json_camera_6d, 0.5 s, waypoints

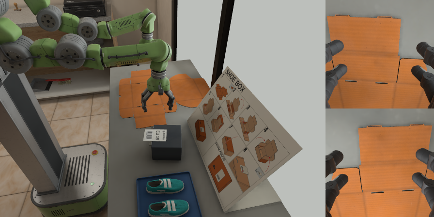R -23 -11 934, -4 80 60, -99 6 -16, 93, tips 18 -55 146, 18 55 147, -18 55 147, -18 -55 147. L -93 -278 1263, -4 76 64, 99 -7 15, 94, tips 18 55 146, 18 -55 147, -18 -55 147, -18 55 147. Base. Camera 658, -2 -78 -63
{"right": {"position": [-0.023, -0.011, 0.934], "rotation": [0.163, 0.596, -0.786, -0.986, 0.064, -0.156], "gripper": 0.093, "thumb": [0.018, -0.055, 0.146], "index": [0.018, 0.055, 0.147], "middle": [-0.018, 0.055, 0.147], "ring": [-0.018, -0.055, 0.147]}, "left": {"position": [-0.093, -0.278, 1.263], "rotation": [-0.164, -0.640, 0.750, 0.986, -0.073, 0.153], "gripper": 0.094, "thumb": [0.018, 0.055, 0.146], "index": [0.018, -0.055, 0.147], "middle": [-0.018, -0.055, 0.147], "ring": [-0.018, 0.055, 0.147]}, "base": [0.000, 0.000, 0.000]}

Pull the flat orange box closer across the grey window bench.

{"right": {"position": [-0.021, 0.016, 0.956], "rotation": [0.163, 0.597, -0.786, -0.986, 0.066, -0.155], "gripper": 0.094, "thumb": [0.018, -0.055, 0.146], "index": [0.018, 0.055, 0.147], "middle": [-0.018, 0.055, 0.147], "ring": [-0.018, -0.055, 0.147]}, "left": {"position": [-0.091, -0.251, 1.285], "rotation": [-0.164, -0.640, 0.751, 0.986, -0.075, 0.151], "gripper": 0.094, "thumb": [0.018, 0.055, 0.146], "index": [0.018, -0.055, 0.147], "middle": [-0.018, -0.055, 0.147], "ring": [-0.018, 0.055, 0.147]}, "base": [0.000, 0.000, 0.000]}
